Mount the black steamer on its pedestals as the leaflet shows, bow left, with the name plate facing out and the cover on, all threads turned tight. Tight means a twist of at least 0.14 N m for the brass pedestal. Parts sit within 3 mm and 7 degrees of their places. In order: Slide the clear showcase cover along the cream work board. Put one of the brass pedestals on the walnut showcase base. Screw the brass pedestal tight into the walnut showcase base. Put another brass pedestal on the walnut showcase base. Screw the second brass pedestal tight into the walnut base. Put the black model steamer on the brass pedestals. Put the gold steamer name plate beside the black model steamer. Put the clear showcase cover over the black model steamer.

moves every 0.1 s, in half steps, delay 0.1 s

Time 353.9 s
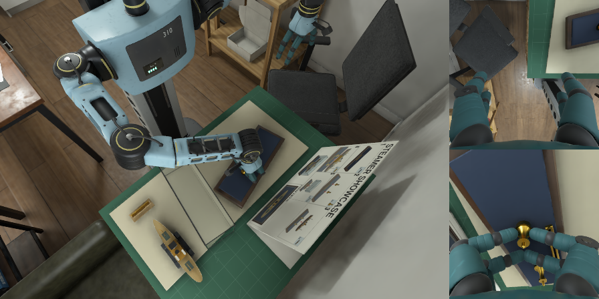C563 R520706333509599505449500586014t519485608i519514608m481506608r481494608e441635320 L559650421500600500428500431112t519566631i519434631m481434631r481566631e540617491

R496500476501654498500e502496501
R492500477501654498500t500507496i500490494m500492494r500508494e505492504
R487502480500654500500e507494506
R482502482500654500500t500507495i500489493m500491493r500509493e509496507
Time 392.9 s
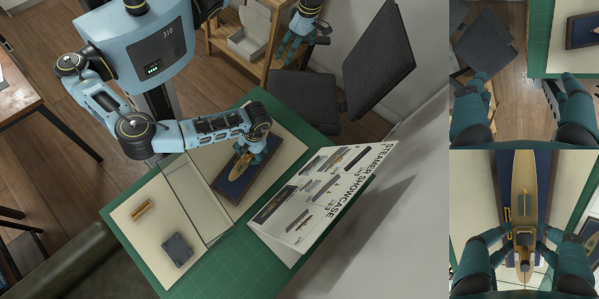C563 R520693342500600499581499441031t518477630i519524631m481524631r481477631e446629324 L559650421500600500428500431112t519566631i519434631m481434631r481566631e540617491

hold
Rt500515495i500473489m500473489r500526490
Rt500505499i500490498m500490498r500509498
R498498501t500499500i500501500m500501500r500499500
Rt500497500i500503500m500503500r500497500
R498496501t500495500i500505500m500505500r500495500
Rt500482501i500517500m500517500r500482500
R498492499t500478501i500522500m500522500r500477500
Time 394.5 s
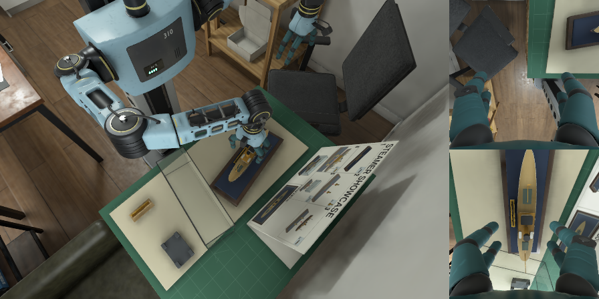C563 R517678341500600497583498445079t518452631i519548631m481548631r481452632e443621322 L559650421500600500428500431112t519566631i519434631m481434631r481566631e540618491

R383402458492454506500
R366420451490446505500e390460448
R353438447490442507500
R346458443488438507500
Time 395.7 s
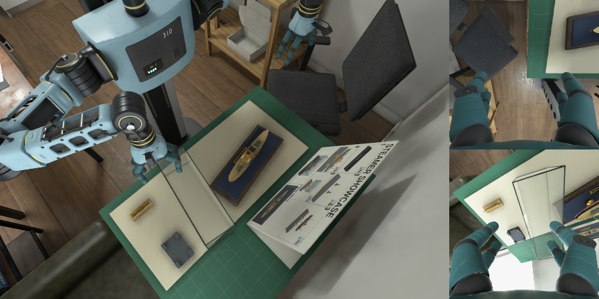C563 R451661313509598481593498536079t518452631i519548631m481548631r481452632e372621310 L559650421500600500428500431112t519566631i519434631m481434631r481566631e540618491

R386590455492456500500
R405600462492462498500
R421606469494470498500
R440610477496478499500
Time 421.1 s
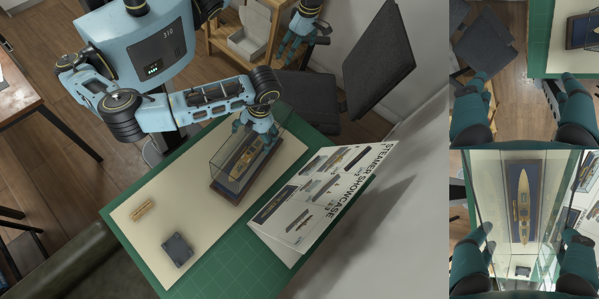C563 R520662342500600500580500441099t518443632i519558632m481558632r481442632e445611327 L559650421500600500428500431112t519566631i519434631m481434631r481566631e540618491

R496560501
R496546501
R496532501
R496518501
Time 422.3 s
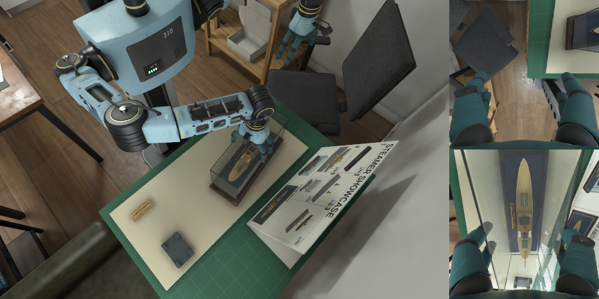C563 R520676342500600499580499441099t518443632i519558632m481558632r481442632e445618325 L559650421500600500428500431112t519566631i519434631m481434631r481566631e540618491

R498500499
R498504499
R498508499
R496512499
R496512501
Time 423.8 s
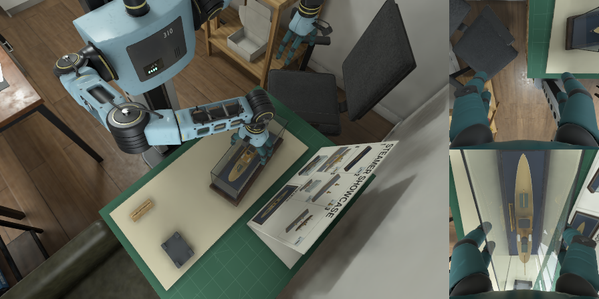C563 R520680342500600499580500441104t518441631i519561631m481561631r481440632e445620325 L559650421500600500428500431112t519566631i519434631m481434631r481566631e540618491

R496494501t500494500i500503500m500504500r500495500
R496490499t500495500i500503500m500504500r500495500
R496484499t500496499i500502500r500496499
R498470499t500499500i500502500r500499500e499484504
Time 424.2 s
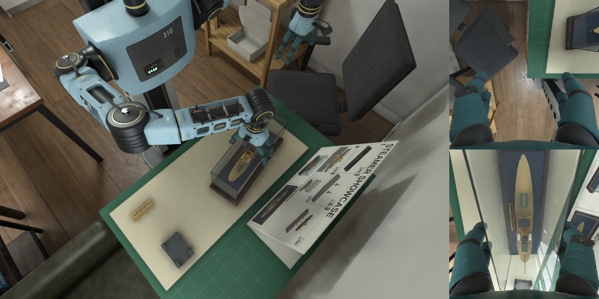C563 R520679342500600499580499441112t518434631i519566631m481566631r481434632e445620325 L559650421500600500428500431112t519566631i519434631m481434631r481566631e540618491

R496456501t500501500i500501500m500499500e500474506
R492438500i500499500m500499500r500501500
R484424498i500499500
R465414490
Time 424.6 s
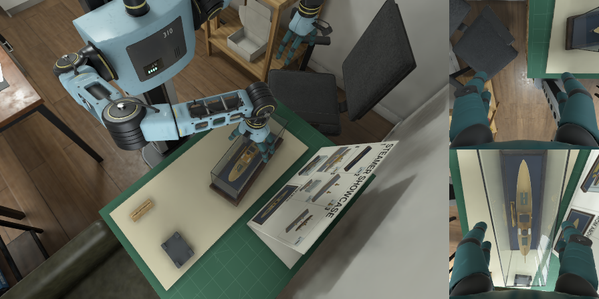C563 R520672342500600499580499441112t518434631i519566631m481566631r481434631e445616325 L559650421500600500428500431112t519566631i519434631m481434631r481566631e540618491

R445414482
R424426476
R416444474
R426464477e439480466
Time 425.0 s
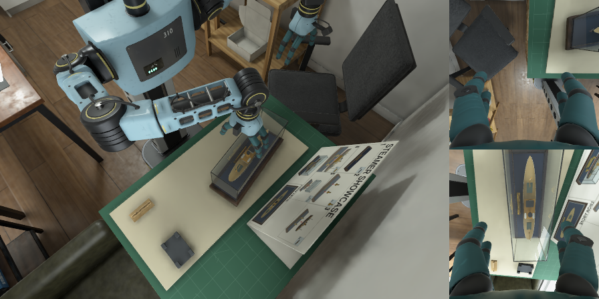C563 R511659339501600499580499441112t518434631i519566631m481566631r481434631e438610321 L559650421500600500428500431112t519566631i519434631m481434631r481566631e540618491

R442480483
R465490490501500502500
hold
hold
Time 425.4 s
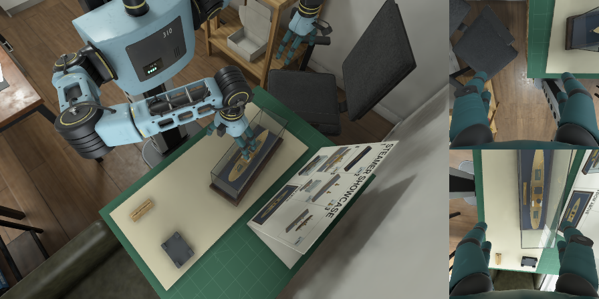C563 R503655336501600499580499441112t518434631i519566631m481566631r481434631e429607316 L559650421500600500428500431112t519566631i519434631m481434631r481566631e540618491

hold
R496500501
hold
R496500501
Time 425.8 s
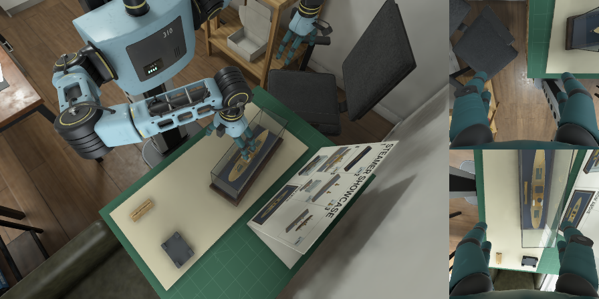C563 R503655336500600500580499441112t518434631i519566631m481566631r481434631e429607316 L559650421500600500428500431112t519566631i519434631m481434631r481566631e540618491

hold
hold
hold
hold
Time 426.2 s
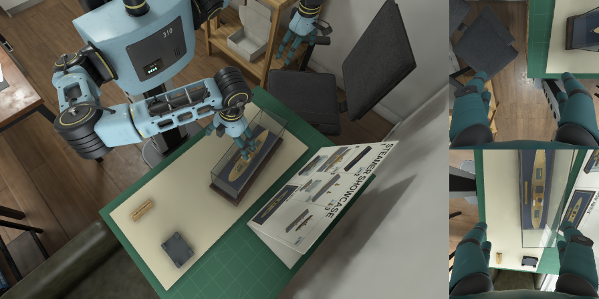C563 R502656336500600500580500441112t518434631i519566631m481566631r481434631e429607316 L559650421500600500428500431112t519566631i519434631m481434631r481566631e540618491

done
